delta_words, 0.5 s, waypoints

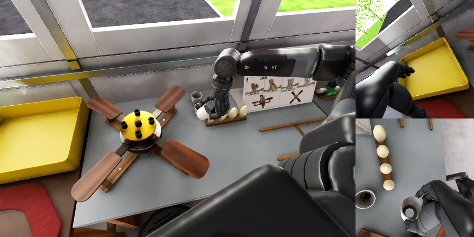R 120 487 414, -53 82 22, 64 56 -53, 32, tips 15 15 124, 15 80 125, 6 44 66, -10 40 58, -21 40 53. L -522 317 160, 0 100 0, 47 0 -88, 96, tips 15 12 123, 21 -106 124, 4 -106 125, -13 -107 122, -28 -104 102. Base. Head -28 52. Camera 644, 0 79 61, 100 0 0

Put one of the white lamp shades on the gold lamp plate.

R left 106 up 47 near 23 tipnear 6 cw 33 tipright 23 close 14t501514498i501486498m500501498r500502497l500501498 L left 2 down 2 away 1 tipaway 0 B500500500 E501500
